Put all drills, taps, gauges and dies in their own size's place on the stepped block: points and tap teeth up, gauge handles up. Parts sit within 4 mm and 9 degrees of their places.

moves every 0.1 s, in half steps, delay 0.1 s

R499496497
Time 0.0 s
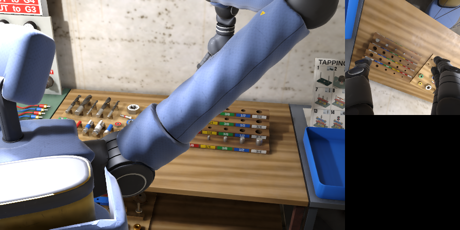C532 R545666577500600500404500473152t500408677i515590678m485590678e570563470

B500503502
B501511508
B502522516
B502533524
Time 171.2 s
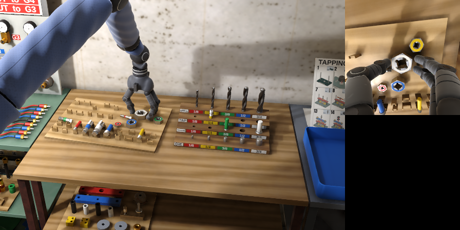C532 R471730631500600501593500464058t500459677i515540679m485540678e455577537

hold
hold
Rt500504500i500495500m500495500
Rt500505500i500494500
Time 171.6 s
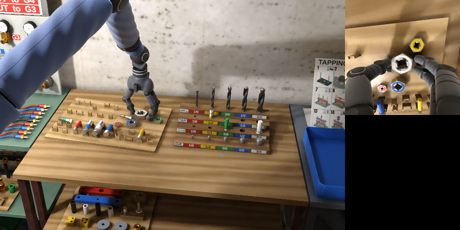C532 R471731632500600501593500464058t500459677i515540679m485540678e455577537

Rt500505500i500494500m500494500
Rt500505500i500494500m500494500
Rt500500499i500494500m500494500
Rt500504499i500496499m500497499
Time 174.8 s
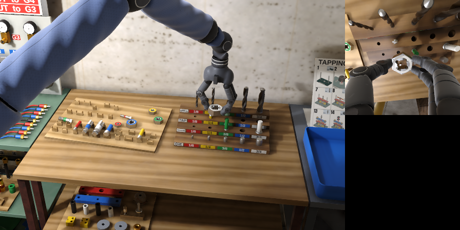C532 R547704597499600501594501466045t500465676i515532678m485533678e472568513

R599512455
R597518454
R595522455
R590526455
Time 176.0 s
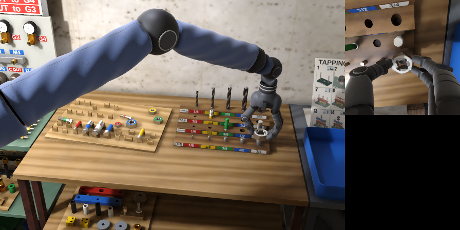C532 R587720579500600501595500468045t500465676i515532678m485533678e488596511

R497496497
hold
hold
hold
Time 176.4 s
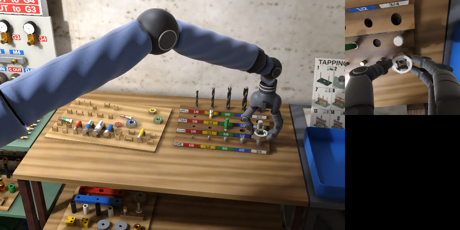C532 R587720579500600501595500468045t500465676i515532678m485533678e488596511

hold
hold
hold
hold
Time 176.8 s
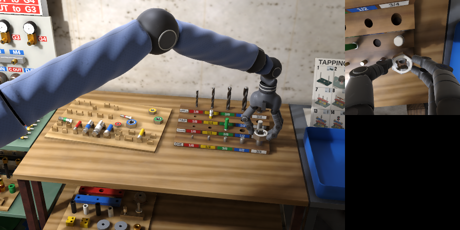C532 R587720579500600501595500468045t500465676i515532678m485533678e488596511

R496496499
hold
hold
hold
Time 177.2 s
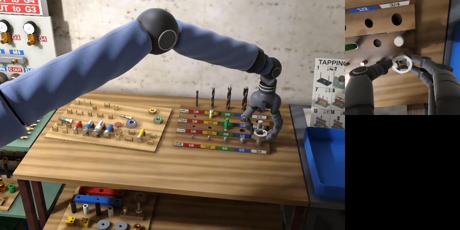C532 R586720579500600501595500468045t500465676i515532678m485533678e488596511

hold
hold
hold
R499498497
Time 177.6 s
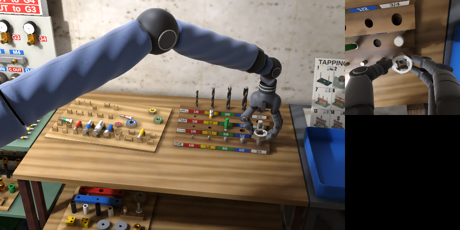C532 R586720579500600501595500468045t500465676i515532678m485533678e488596511

R497502497
R497506497
R497504497
R499504497
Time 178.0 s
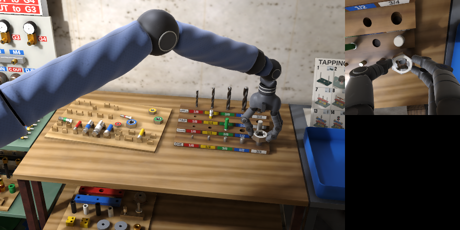C532 R586722579500600501595500468045t500465676i515532678m485533678e488597511

R499504497
R496510499
R496516499
R497520497
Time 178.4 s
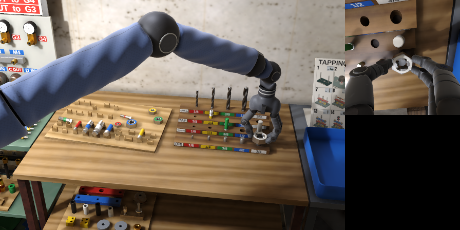C532 R586725579500600501595500468045t500465676i515532678m485533678e488598511

R499516497
R499508497
hold
R497494497
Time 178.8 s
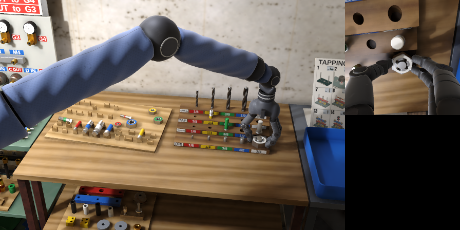C532 R586728579500600501595500468045t500465676i515532678m485532678e489601512

hold
R497496497t500515496i500488497m500488497
Rt500505499i500496499m500496499
Rt500499500i500501500m500501500
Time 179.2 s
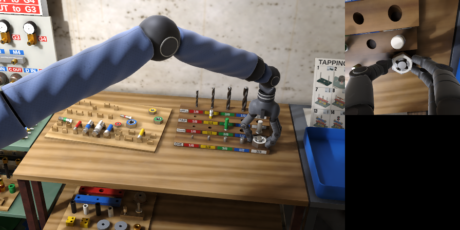C532 R586728579500600501595500468045t500465676i515533678m485533678e489601512

Rt500498500i500502500m500502500
Rt500497500i500503500m500503500
Rt500496500i500504500m500504500
Rt500496500i500504500m500504500
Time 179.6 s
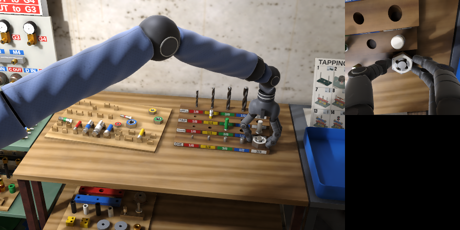C532 R586728579500600501595500468051t500462676i515536678m485536678e489601512

Rt500498500i500503500
R499494497
R499480497
R498464499
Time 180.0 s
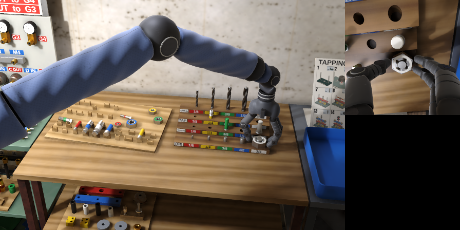C532 R586728579500600501595500468057t500459676i515539678m485539678e489601512

R497458497
R497464497
R499476497
hold
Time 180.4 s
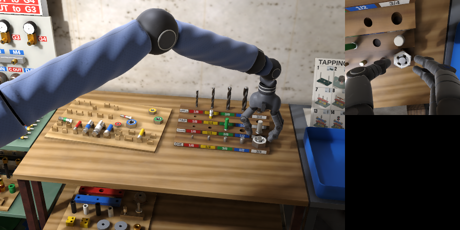C532 R586720579501600501595500468057t500459676i515539678m485539678e488596511

hold
hold
R490480498t500504500i500496500m500496500
R478464500t500512500i500488500m500488500e498496499
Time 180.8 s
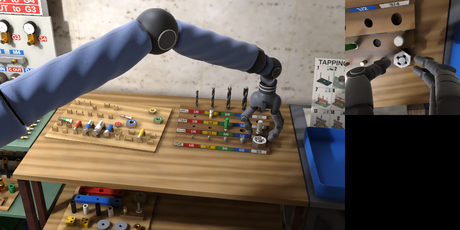C532 R586720579500600501595500468057t500459676i515539678m485539678e488596511

R454456502i500488500m500488500
R429462505t500512500i500488500m500488500
R411470509500498500500t500502500i500498500m500498500
R401480511500496500500t500508498i500493498m500494498
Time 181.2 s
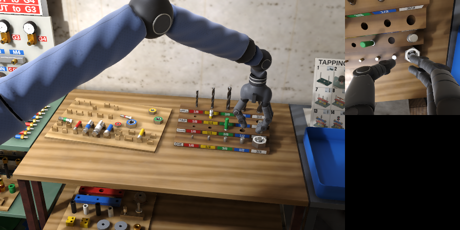C532 R575712580501600501595499468030t500473676i515526678m485526678e484584509

R397484512498496499500t500505500i500495500m500496500
R395486511498498499500t500507499i500494499m500494499
R395488511499498497500t500500501i500499501m500499501e472464506
R395490511498498495500t500503499i500497499m500497499e470466506
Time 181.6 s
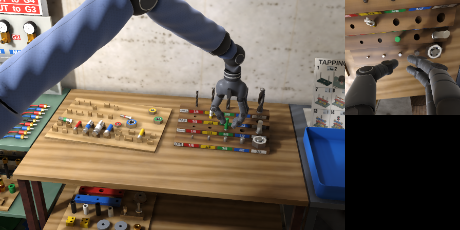C532 R553710583503600500595497470019t500479676i515520678m485521677e476569508

R397492512498496493500t500509497i500492498m500493498
R395494511497496492500t500499501i500501501m500500501
R393496510497498490500i500503501
R395498511495498490500
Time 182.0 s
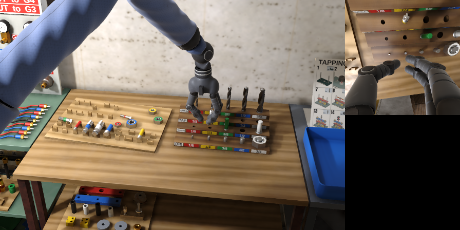C532 R531709586510600499596490473014t500481675i515518677m485518677e467557508

R397502512496498488500
R397504512495498485500m500501500
R396506509495496485500
R396506509496496483500
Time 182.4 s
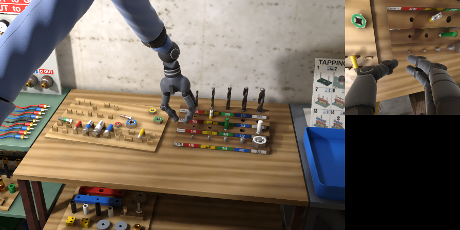C532 R509710589520598496595479475020t500478677i515521678m485521678e455550513

R396508509495498481500
R396512509495498481500e445508558
R396514509495496479500
R400518509494496476500
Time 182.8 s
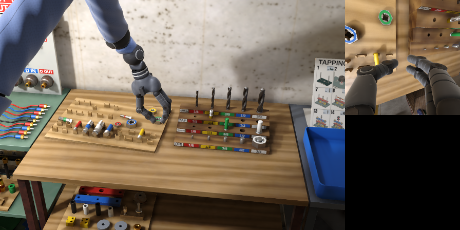C532 R487712592534594493591465478021t500478677i515521678m485521678e442547523

R412524507495498479500
R427530506496500483500
R454530502497500490500
R479526498
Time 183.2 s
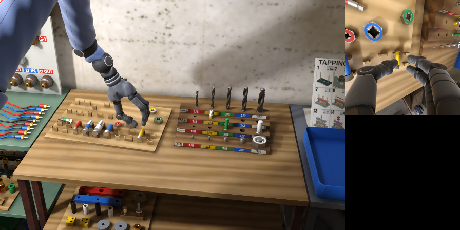C532 R469718594548587490585451481021t500478677i515521678m485521678e427551536

R495514496500500500500
R499502497
hold
hold
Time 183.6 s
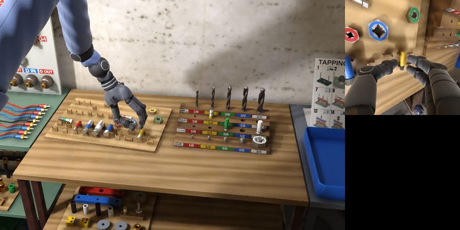C532 R468721594549587490585450481021t500478677i515521678m485521678e426554540

hold
hold
R501498496
R503496497
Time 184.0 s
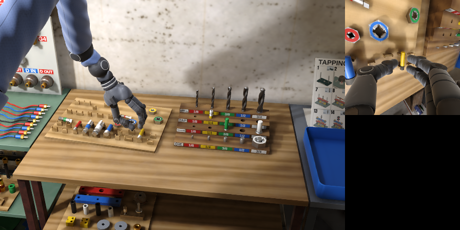C532 R468721594549587490585450481021t500478677i515521678m485521678e426554540

R501496496
hold
hold
hold
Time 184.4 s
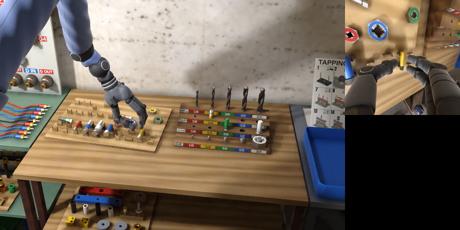C532 R468721594549587490585450481021t500478677i515521678m485521678e426554540

hold
hold
hold
R506508496
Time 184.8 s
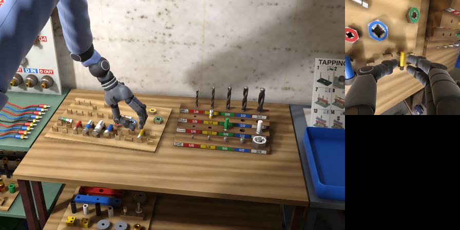C532 R468721594549587490585450481021t500478677i515521678m485521678e426554540

R513518494500498500500
R517524494
R515522495
R513520494
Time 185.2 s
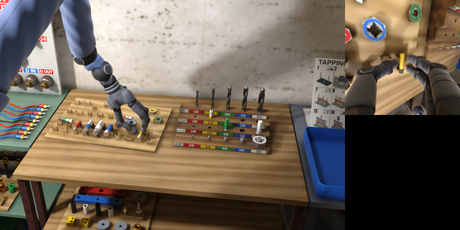C532 R471726594549587490585450482021t500478677i515521678m485521678e428557541

R508514495
hold
hold
Rt500499500
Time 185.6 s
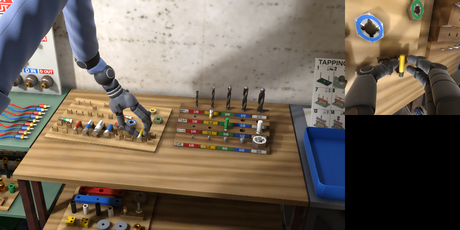C532 R472728593549587490585450482020t500478677i515521678m485521678e429559542

hold
Rt500504500i500496500m500495500
R501498498i500495500m500494500
Rt500505500i500495500m500494500
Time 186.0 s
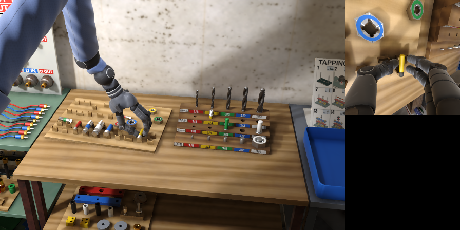C532 R472728593549587490585450482017t500480677i515519678m485519678e429559542

Rt500505500i500495500m500494500
Rt500505500i500495500m500494500
Rt500501499i500499499m500498499
Rt500506497i500496498m500495497
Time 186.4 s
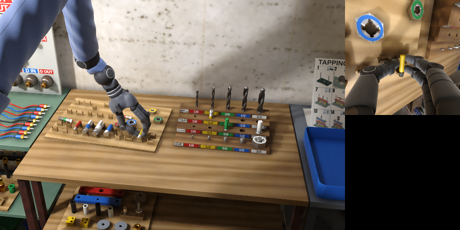C532 R472728593549587490585450482010t500482678i515515679m485514679e429559542

Rt500511495i500493497m500492496
Rt500515494i500490496m500490496
Rt500514494
Rm500490496
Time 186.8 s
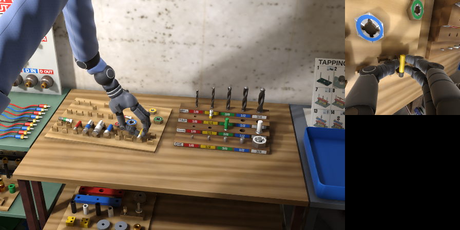C532 R472729593549587490585450482008t500483676i515515678m485514678e429559542

hold
hold
R501480498
R501462498
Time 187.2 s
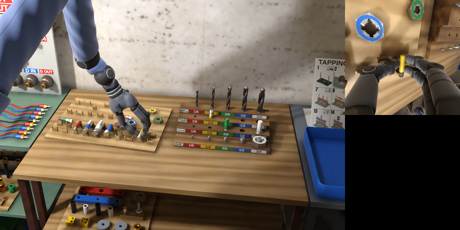C532 R473728593549587490585450482008t500484676i515514678m485514678e429559542

R505442498506502500500t500511496i500492497m500491497
R512434496512504502500t500509496i500493497m500492497
R525446497521506506500t500509497i500494498
R535466498531506510500
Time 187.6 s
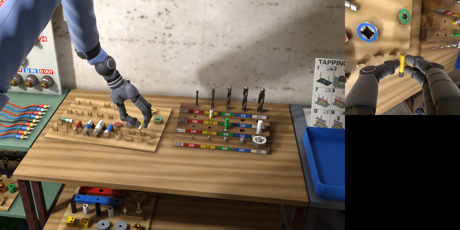C532 R474717594548588495585453477008t500483676i515515678m485514678e430551535

R539482498535506509500t500510496i500493498
R540488496536506507500
R537488497536506507500t500509496m500493497
R536488497536504507500t500510496i500493497m500492497
